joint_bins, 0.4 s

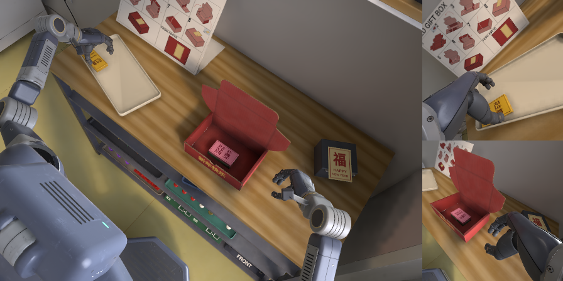R joints 62 70 -71 94 90 -70 11, 509 -193 968, -17 39 -90, 93 38 -1, 24, tips 15 27 124, 24 67 125, 7 67 125, -10 40 66, -22 39 60. L joints 72 69 -57 48 76 -69 -42, 523 596 875, 0 0 -100, -99 11 0, 68, tips 15 -5 125, 23 -89 126, 6 -89 125, -10 -40 66, -21 -39 60. Torso joints 532. Base. Camera 104 -196 1889, 38 23 -89, 65 -76 8

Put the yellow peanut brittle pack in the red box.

128 128 128 128 128 128 128 64 128 128 128 128 128 128 128 128 128 128 128 128 128 128 128 128 118 128 127 126 134 120 183 128 128 128 128 128 128 128 128 128 128 128 128 128 128 128 128 128 128 128
